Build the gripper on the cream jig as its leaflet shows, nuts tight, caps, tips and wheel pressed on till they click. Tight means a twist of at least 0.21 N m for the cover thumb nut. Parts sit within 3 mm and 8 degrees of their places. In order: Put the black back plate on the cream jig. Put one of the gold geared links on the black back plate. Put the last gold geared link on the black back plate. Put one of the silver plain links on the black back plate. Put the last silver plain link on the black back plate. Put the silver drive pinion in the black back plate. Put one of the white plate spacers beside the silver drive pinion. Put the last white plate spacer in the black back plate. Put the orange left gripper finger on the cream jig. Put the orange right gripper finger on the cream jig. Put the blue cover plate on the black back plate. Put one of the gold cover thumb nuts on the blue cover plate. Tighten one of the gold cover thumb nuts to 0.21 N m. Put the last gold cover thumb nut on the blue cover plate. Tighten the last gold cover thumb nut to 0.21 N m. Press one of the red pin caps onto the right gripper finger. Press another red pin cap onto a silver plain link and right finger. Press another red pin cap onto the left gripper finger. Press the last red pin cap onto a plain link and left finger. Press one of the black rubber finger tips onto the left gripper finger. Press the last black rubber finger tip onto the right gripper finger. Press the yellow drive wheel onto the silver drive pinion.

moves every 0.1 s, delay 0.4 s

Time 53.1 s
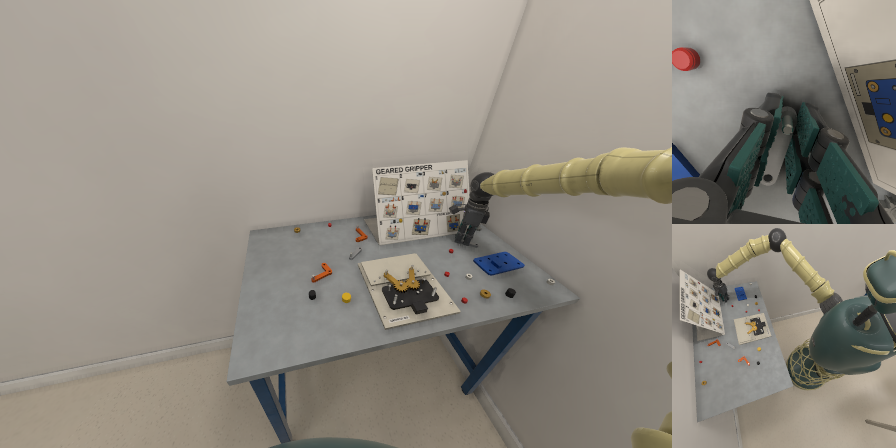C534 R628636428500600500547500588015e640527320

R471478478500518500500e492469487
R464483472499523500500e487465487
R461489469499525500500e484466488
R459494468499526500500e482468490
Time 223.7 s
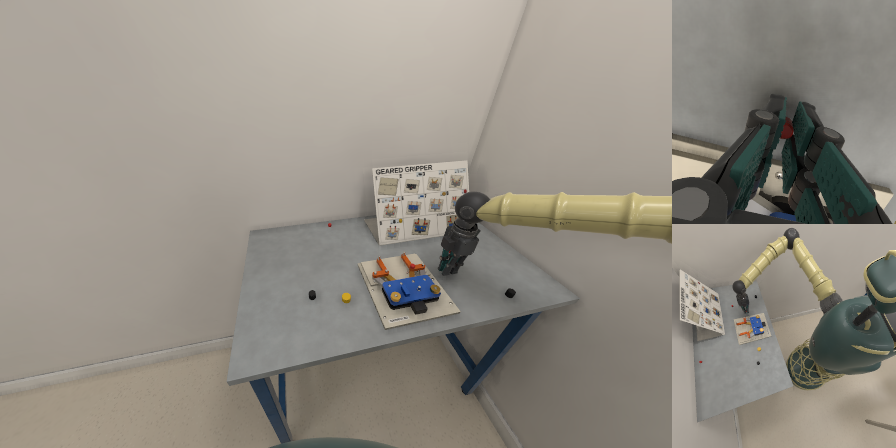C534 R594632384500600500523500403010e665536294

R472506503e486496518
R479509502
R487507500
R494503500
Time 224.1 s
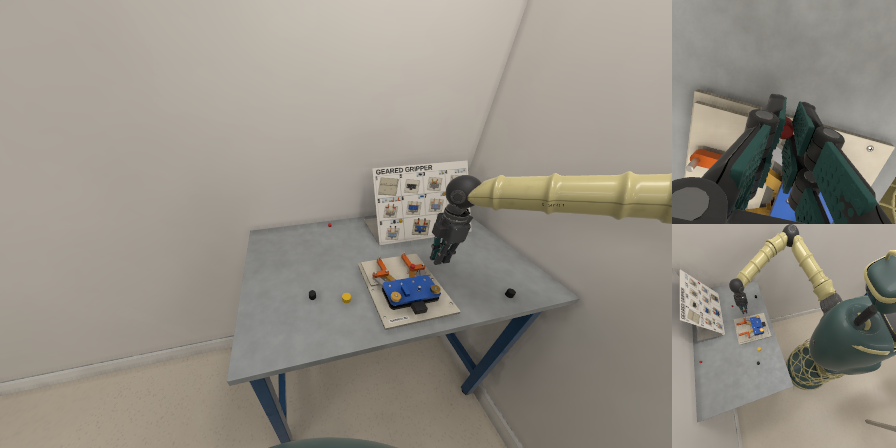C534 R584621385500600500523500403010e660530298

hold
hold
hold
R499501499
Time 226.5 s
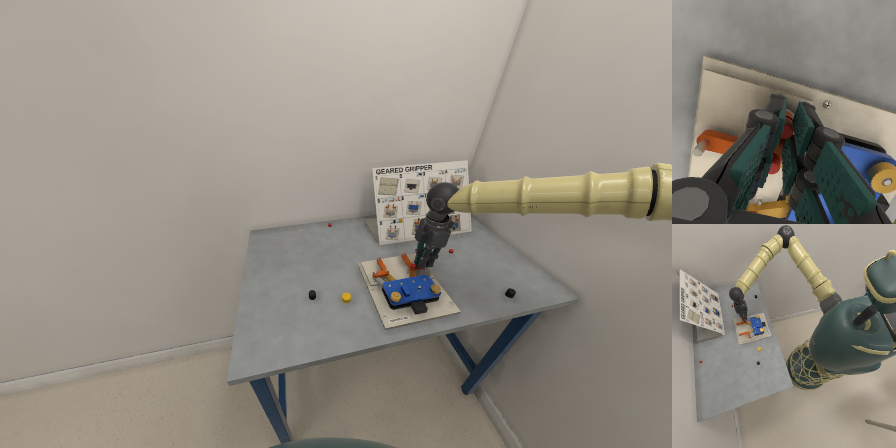C534 R574627385500600500523500403010e654529305

R500499500
R500495500
R500489500
R504484503
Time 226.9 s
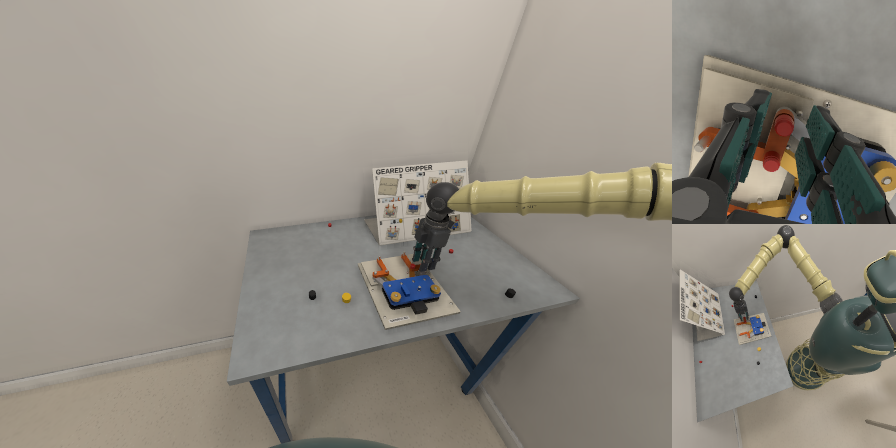C534 R574627385500600500523500403034e654529305

R510481507
R520484515
R531490523
R538500527e506511499
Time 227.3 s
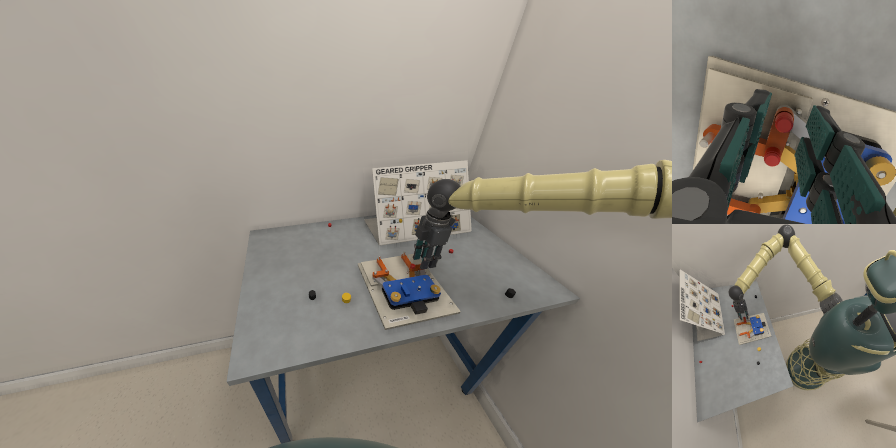C534 R574624386500600501523501403034e655528304

R540508529e505515503
R539514529
R539515529
R536516526
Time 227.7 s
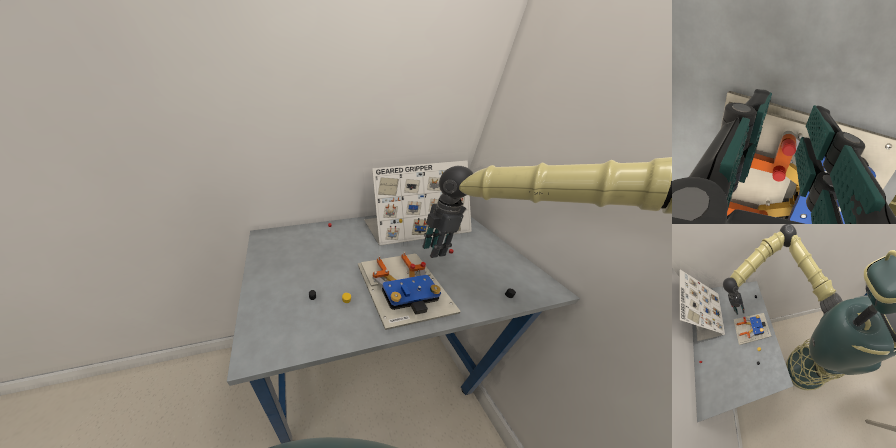C534 R585618394500600500523500403034e656528302

R531515523
R523513517
R515509511
R508505506
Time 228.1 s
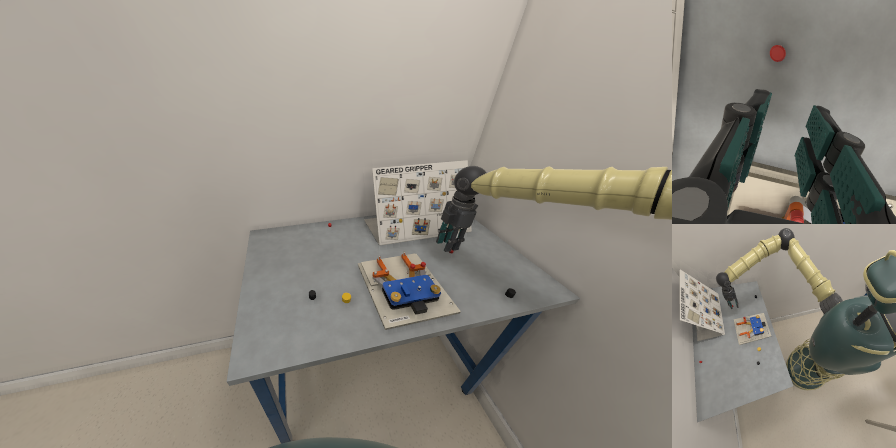C534 R602624406500600500523500403034e658534304

hold
hold
hold
hold
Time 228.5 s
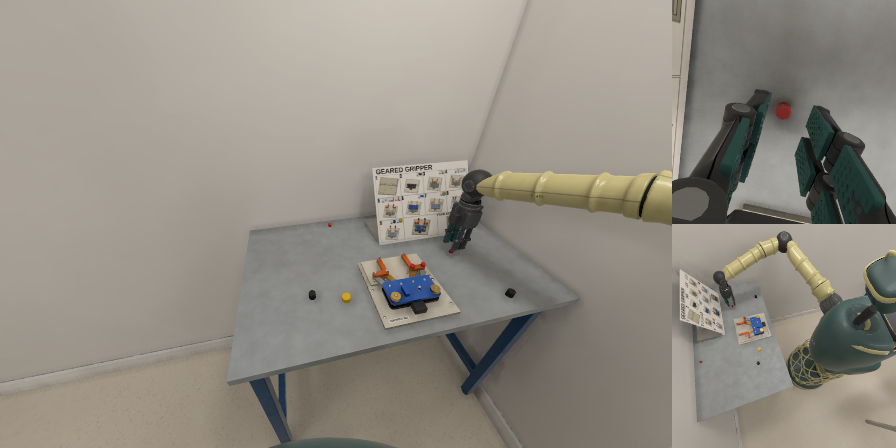C534 R611629413500600500523500403034e657538307

hold
hold
R498499500
hold
hold
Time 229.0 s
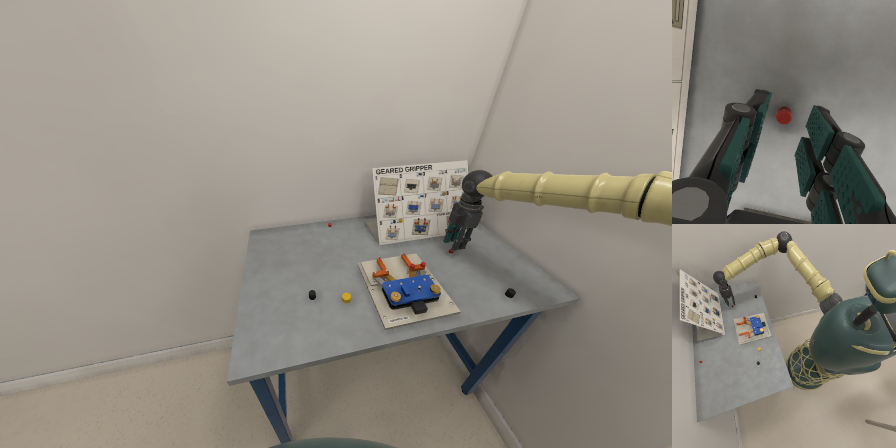C534 R611629414500600501523500403034e657538307

hold
R500507499
R499515498
R499516498
R500512499
R500508500500500500500
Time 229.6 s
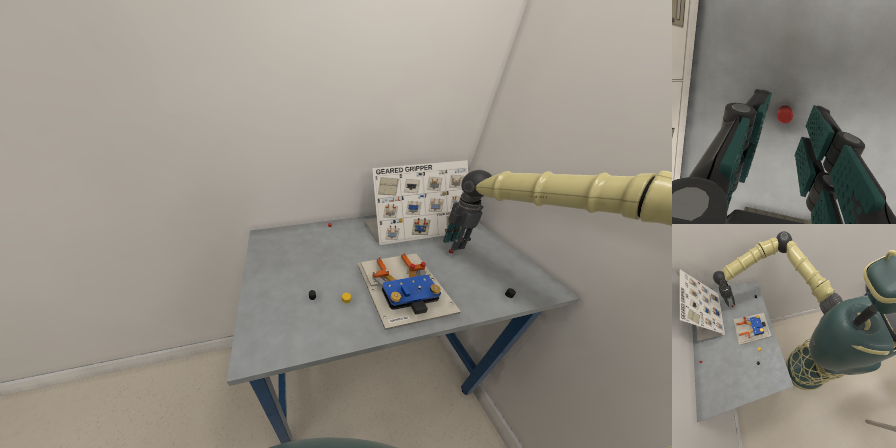C534 R611629414500600501523500403034e657538307

R499505500
R499502500
hold
hold
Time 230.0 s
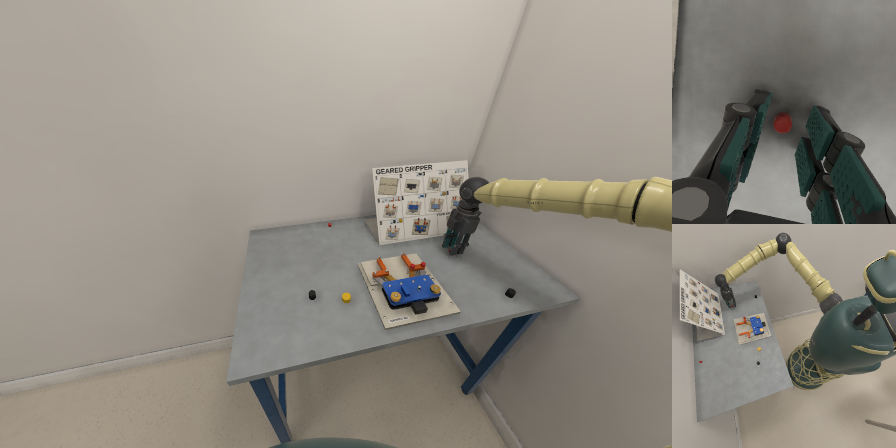C534 R611635413500600500523500403034e657540308

R499500500500500500466
hold
hold
hold
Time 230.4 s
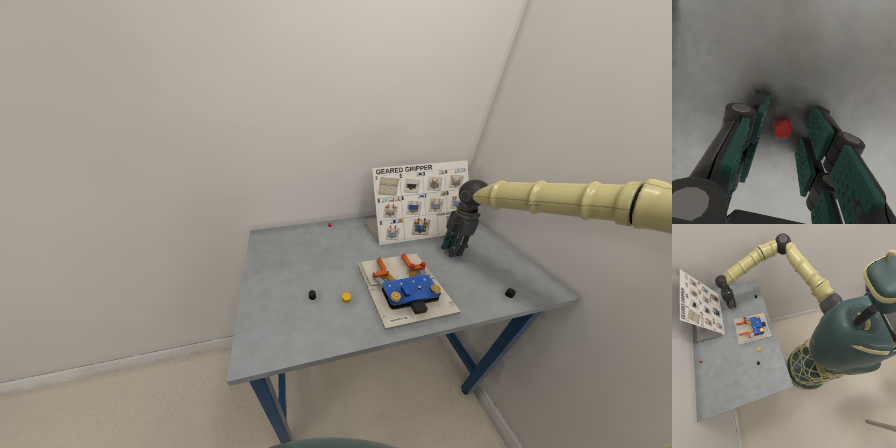C534 R611637413500600500523500403034e657541308

hold
hold
R500497500
R500494500
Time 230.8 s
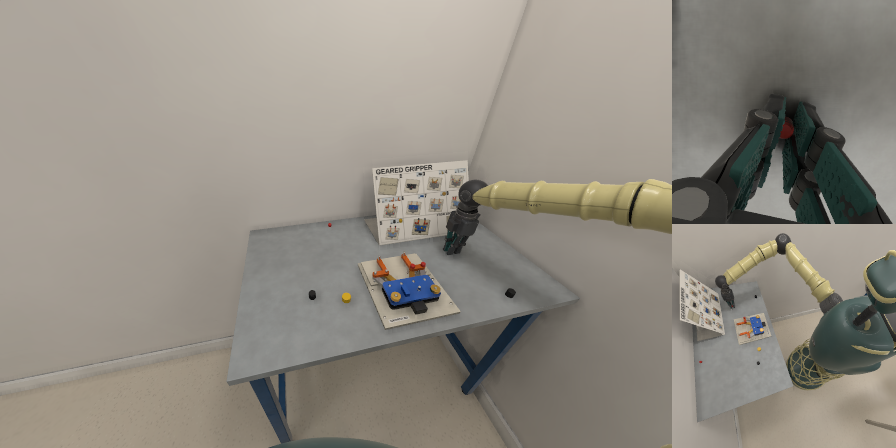C534 R611637413500600500523500403010e657541308

R496488498
R490482495
R481478491
R470478485
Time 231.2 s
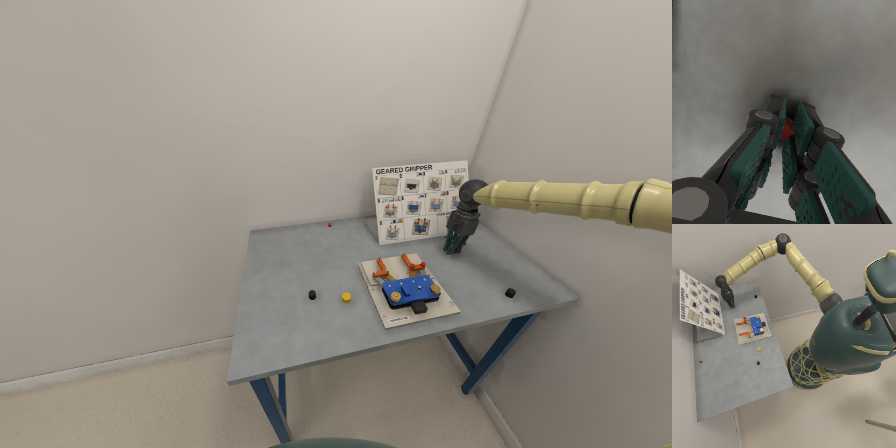C534 R611636413500600500523500403010e657540308

R462479481e497489498
R458482479
R457484479
R456484479
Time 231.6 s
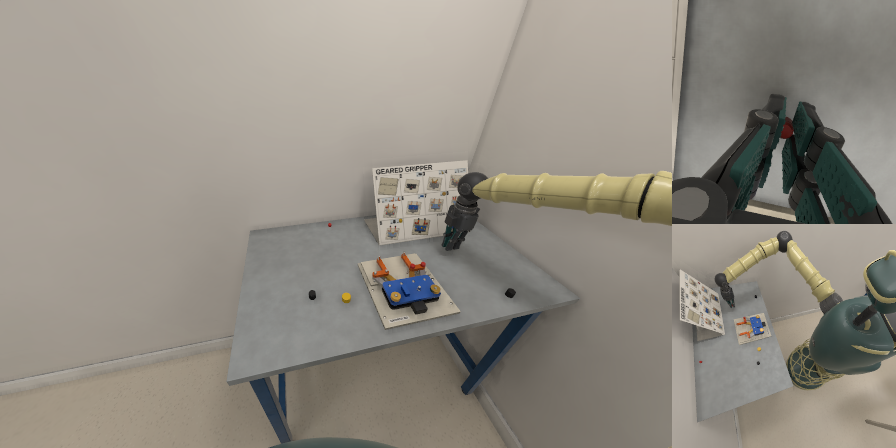C534 R605629410500600501523501403010e657537307

R456485479
R455488479
R455495478
R455501478
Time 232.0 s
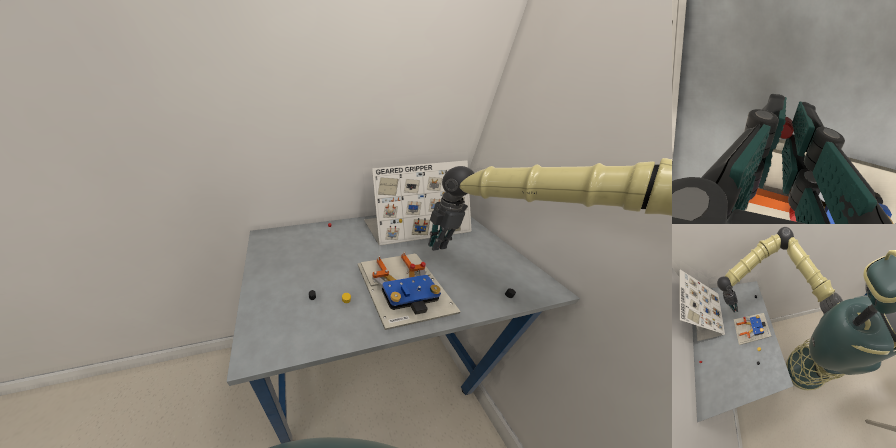C534 R587621401500600501523501403010e655531306

R455506478e485494513
R455509478
R459510480
R463509482
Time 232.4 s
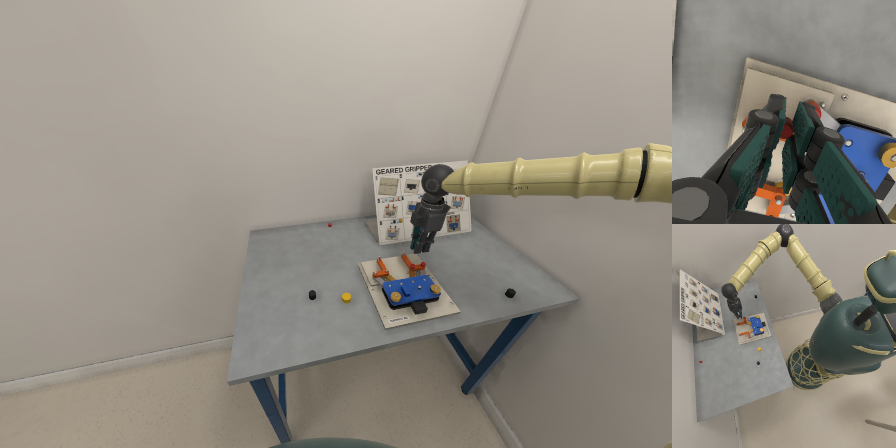C534 R568618391501600500523500403010e650525308

R471508485
R480506490
R489504494
R496502498
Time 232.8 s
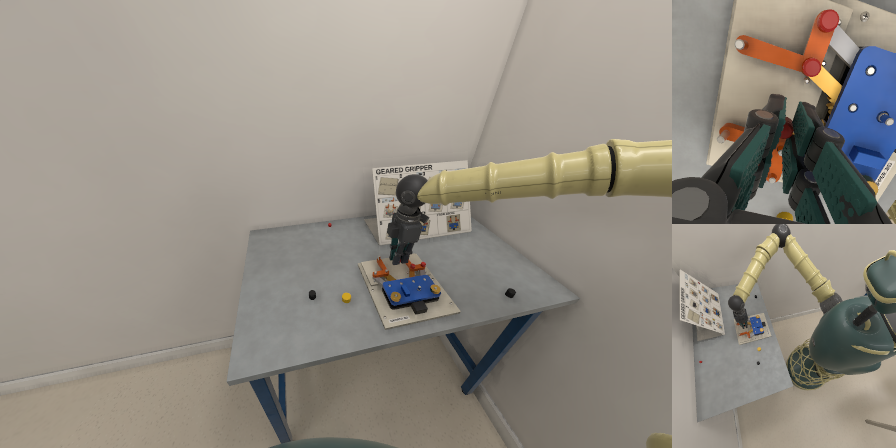C534 R550621382501600500523500403010e642521315

hold
hold
hold
hold
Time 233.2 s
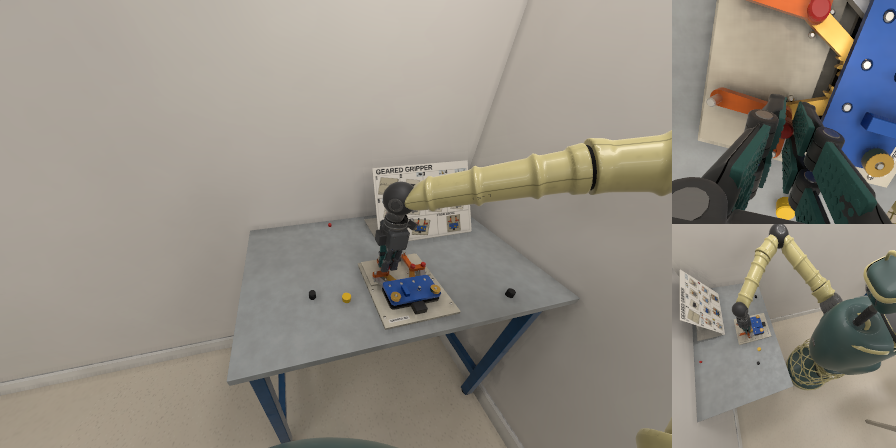C534 R542624378500600500523500403010e636519318

R500502500
R500504501
R500505501
R500506500
R500507500
R500507500
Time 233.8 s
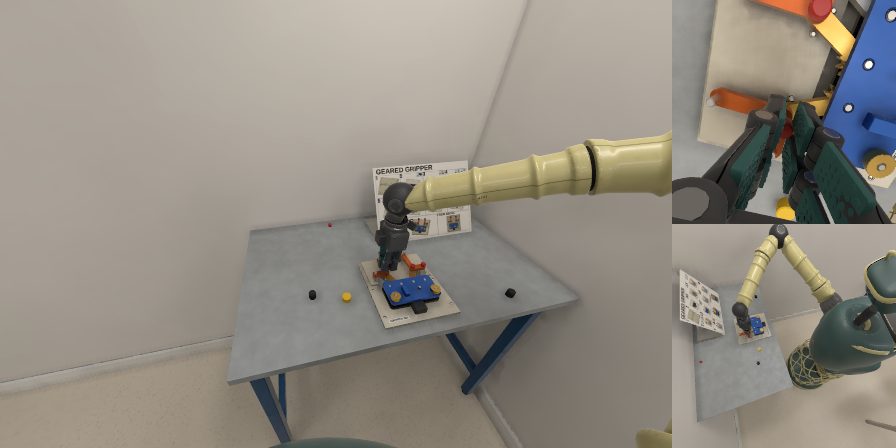C534 R542624378500600500523500403010e637520319

R499507500
R499507500
R500507500
hold
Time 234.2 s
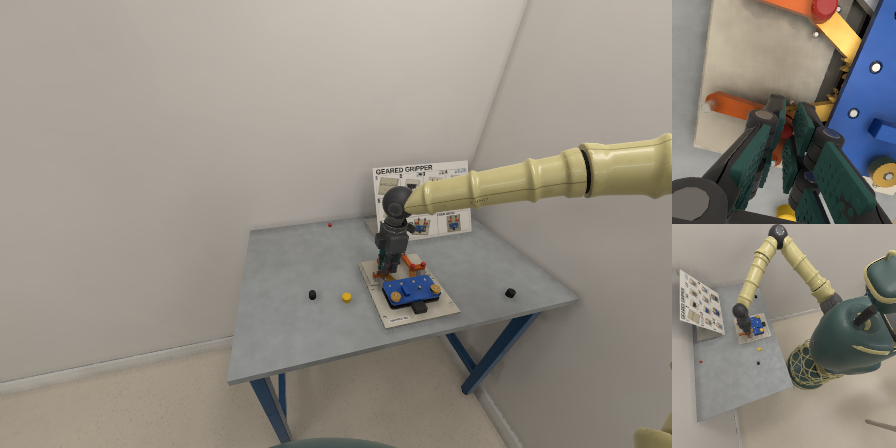C534 R542627378500600500523500403010e636521320

hold
R500502500
R500497500e502502499
R500496500
hold
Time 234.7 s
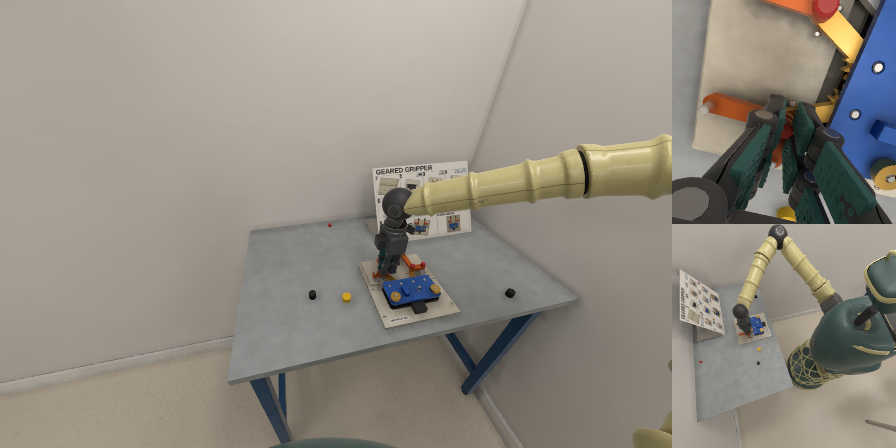C534 R542628378500600500523500403010e636521320

hold
hold
R499498500500500500524
hold
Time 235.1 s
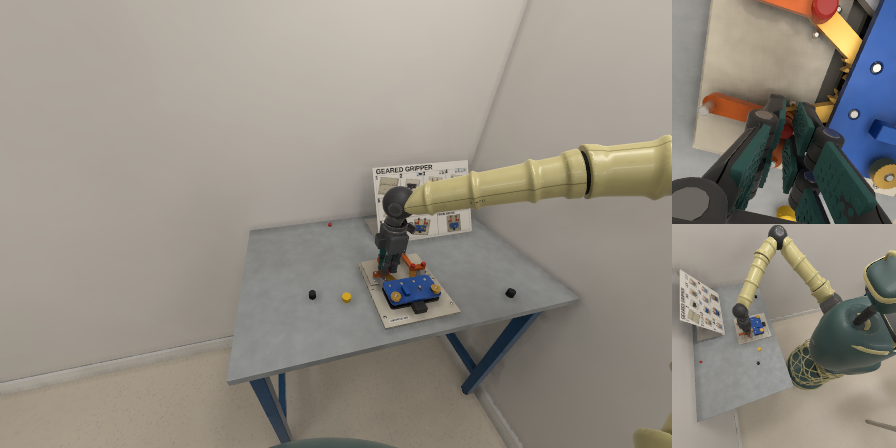C534 R542627378500600500523500403010e636521320

hold
hold
hold
R500495500
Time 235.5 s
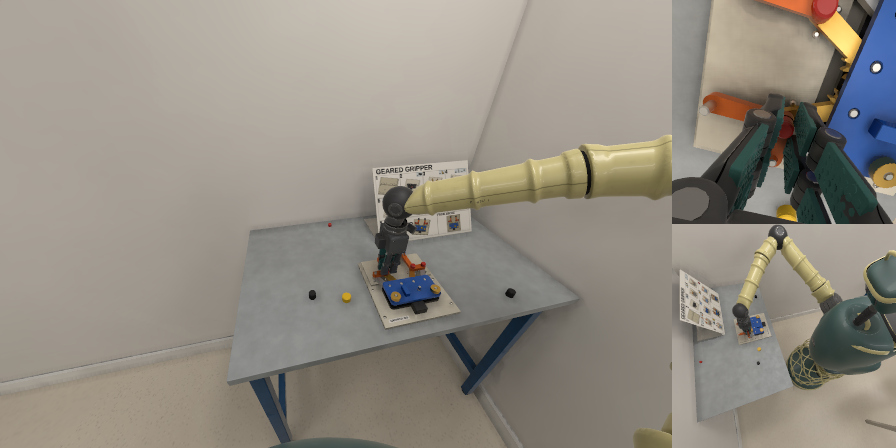C534 R542627378500600500523500403020e637521320

R499489500
R496482505
R492480512
R485482524
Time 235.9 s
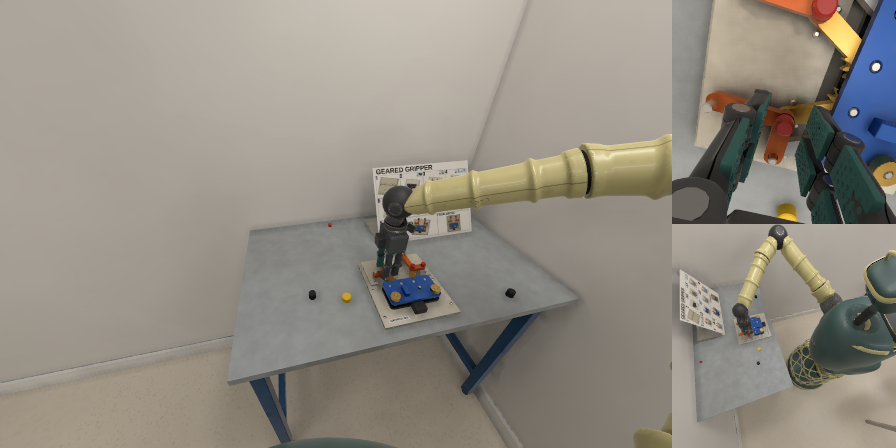C534 R542626378500600500523500403034e637521319

R478487535
R474494541501500500500
R473499542
R473502542502500500500e468510527
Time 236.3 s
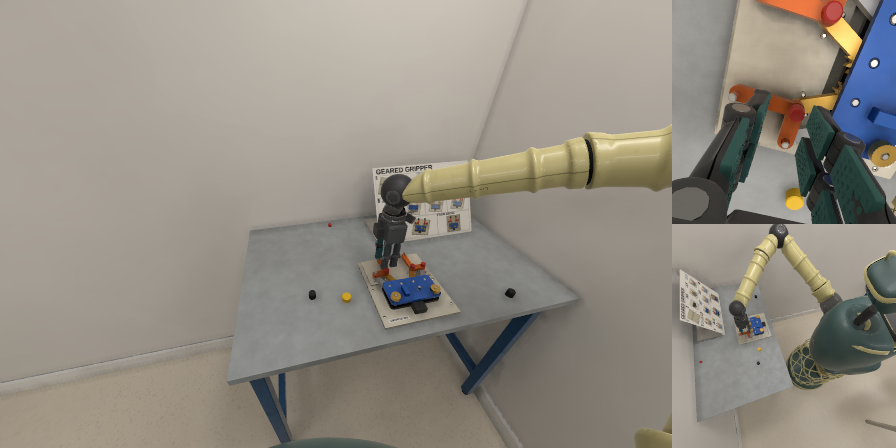C534 R540619382500600500523500403034e635519319

R473505543
R473507543502500501500
R473508543503500501500
R474508543
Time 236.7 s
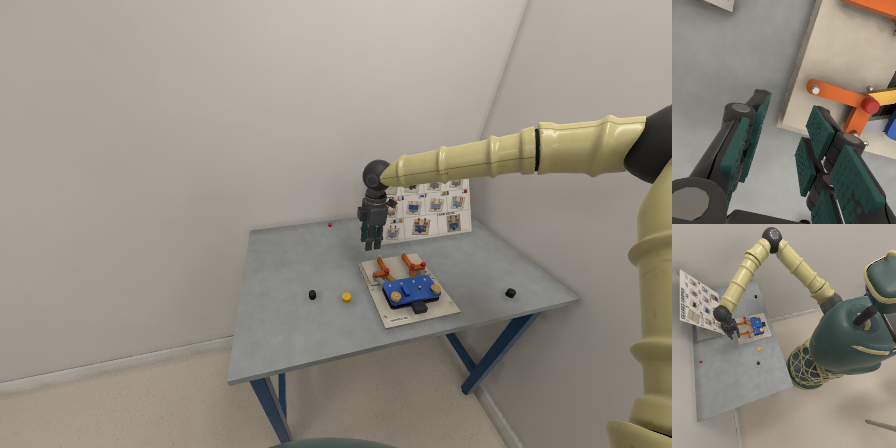C534 R529616400500600501523501403034e622518329

R474509543503500500500
R473510543
R473510542
R474511542
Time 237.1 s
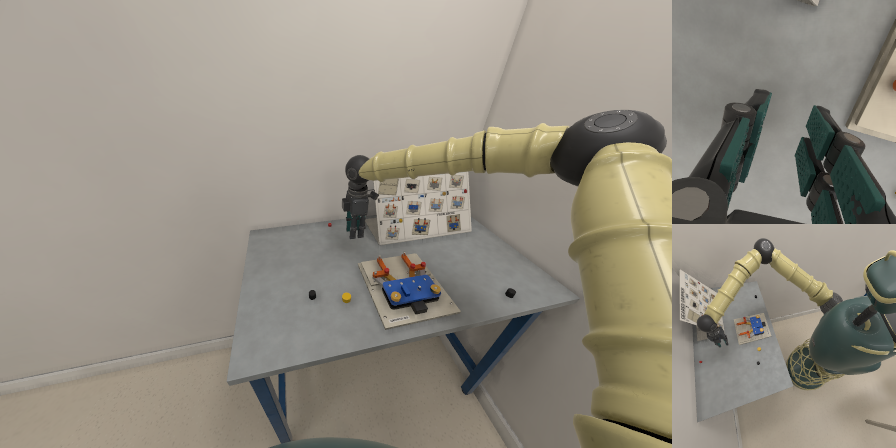C534 R517619418499600503523503403034e607524341

R475512542
R477512538
R480511532
R485508524
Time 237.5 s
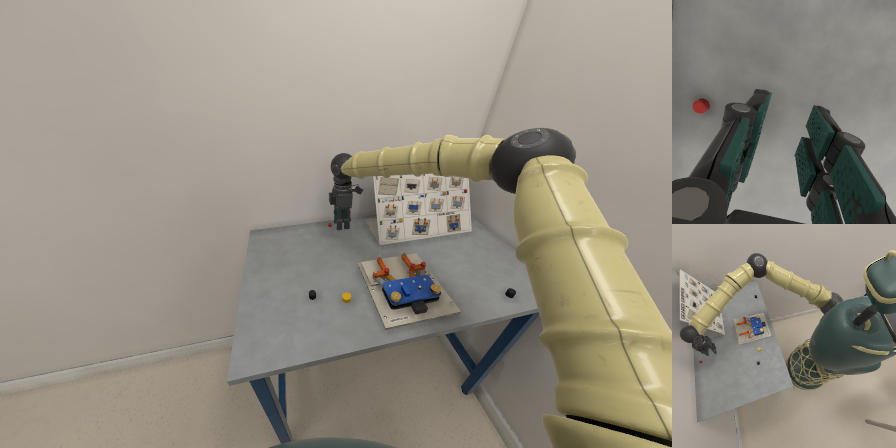C534 R505623437499600504523504403034e589532350

R491505515
R496502507
hold
hold
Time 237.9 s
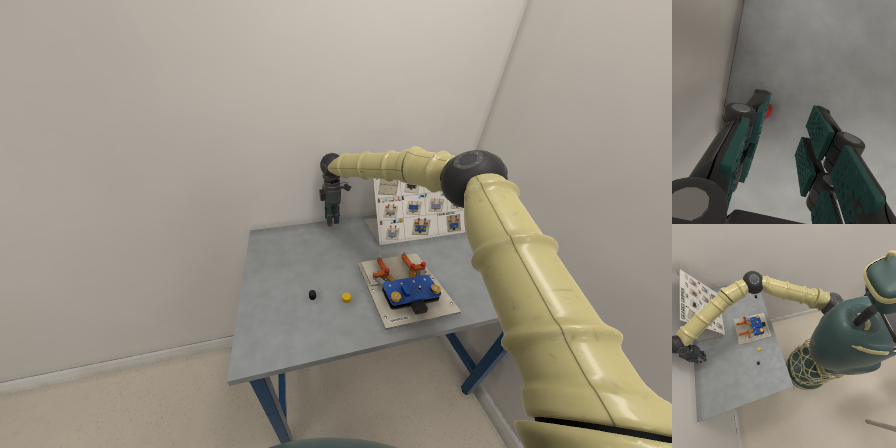C534 R495628452499600504523504403034e571544357

hold
hold
R500500500
R501500500
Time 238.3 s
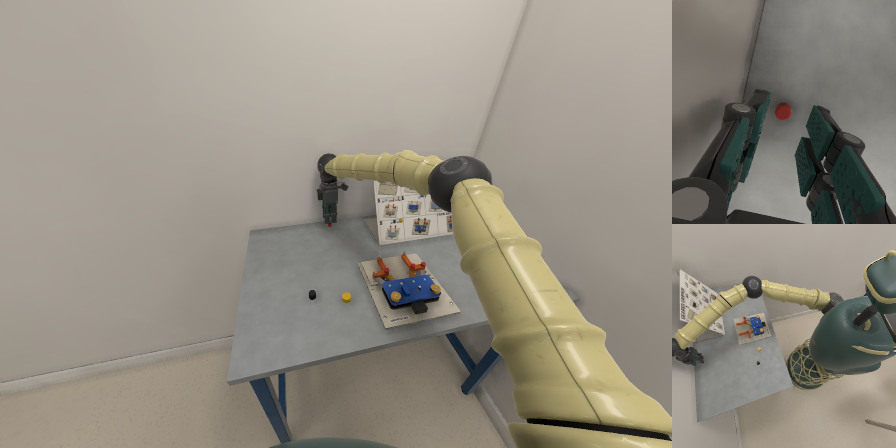C534 R493629455499600505523505403034e566547358

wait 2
R500500500
hold
R500501500
R499507501
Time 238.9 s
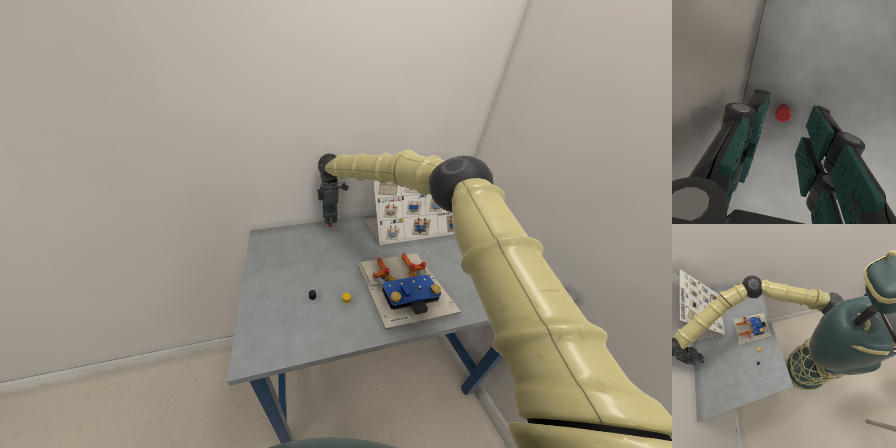C534 R494629455499600505523505403034e566547358

R499514501
R500516501
R500513501
R500509500
R500506500
hold
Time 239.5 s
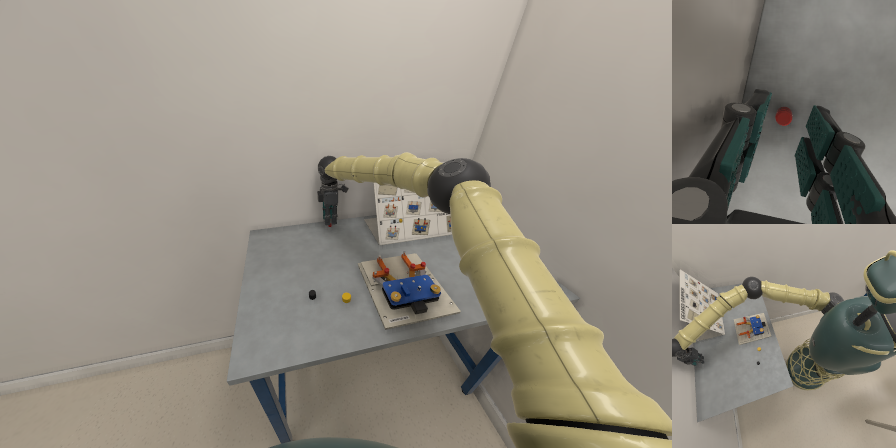C534 R493632455499600505523505403034e565549359

hold
hold
hold
R500500499500500500466
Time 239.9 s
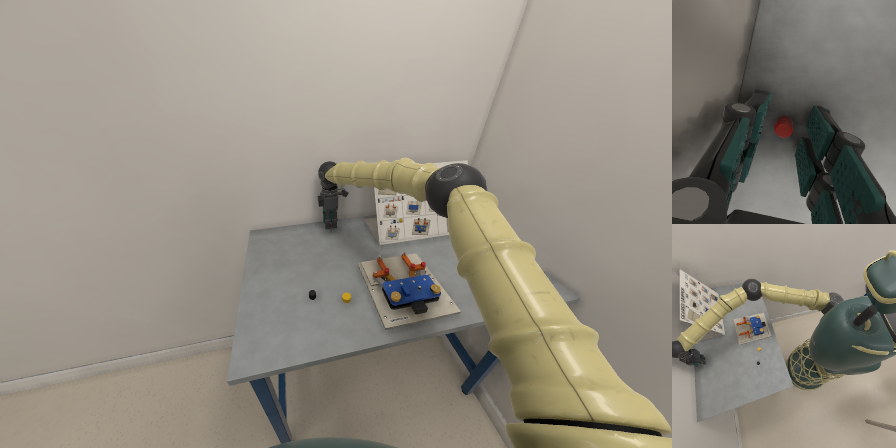C534 R494637456499600505523505403034e565551359

hold
hold
hold
hold
hold
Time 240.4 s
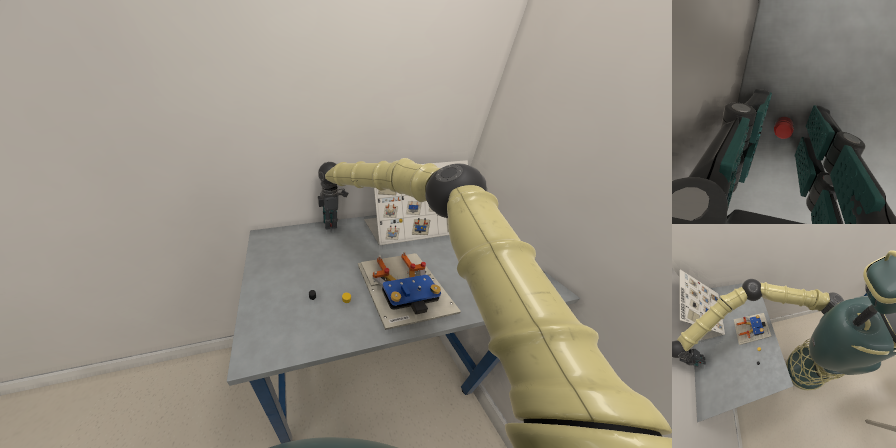C534 R494637456499600505523505403034e565551359

R499499500
R499497500
R500494499
R504487492
R508481483500498500500
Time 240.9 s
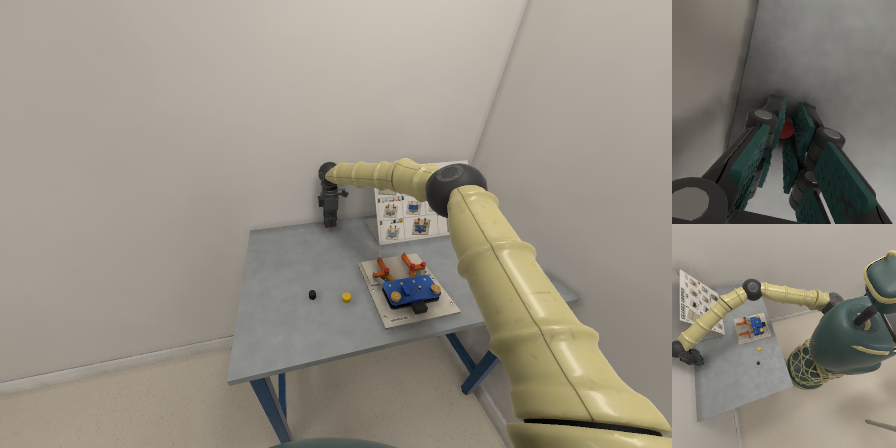C534 R494637456499600505523505403011e565551359

R514481470500497501500
R520486459500496501500
R524490452499495500500
R524492450498495500500
